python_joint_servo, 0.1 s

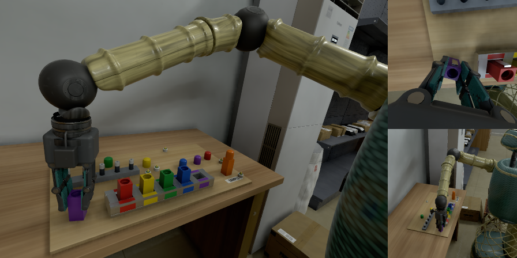R joints 112 -13 68 87 -65 -66 -61, 566 378 65, 0 0 -100, -46 -89 0, 27. Torso joints 505. Camera 162 448 355, 69 -65 -30, -65 -75 13
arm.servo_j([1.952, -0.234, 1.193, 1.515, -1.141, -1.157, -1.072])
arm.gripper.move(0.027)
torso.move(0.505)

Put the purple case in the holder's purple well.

arm.servo_j([1.963, -0.231, 1.201, 1.515, -1.132, -1.165, -1.076])
arm.gripper.move(0.018)
